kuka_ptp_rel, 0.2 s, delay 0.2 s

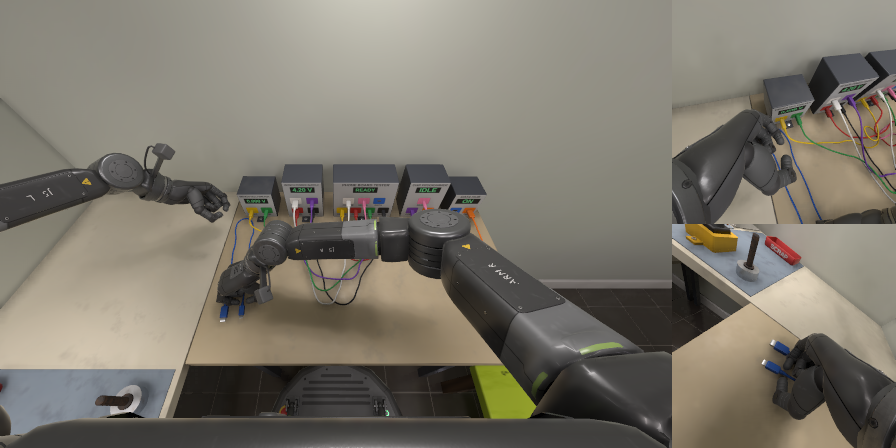R joints 67 -5 -97 77 -95 44 162, 296 230 796, -14 2 -99, -13 99 4, 5, tips 18 33 106, 18 62 108, 7 43 74, -10 40 66, -22 39 59. L joints 95 67 -111 91 -61 43 -155, 482 287 912, -29 -61 -74, -94 3 34, 8, tips 18 -30 107, 18 -64 108, 7 -43 74, -10 -40 66, -21 -39 59. Torso joints 301. Base. Head 0 50. Camera 85 3 1385, 61 0 -79, 0 -100 0

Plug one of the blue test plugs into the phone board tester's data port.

R: GRIP(0.0)
R: SET_index({index_x -0.1, index_y -4.2, index_z 0.1})
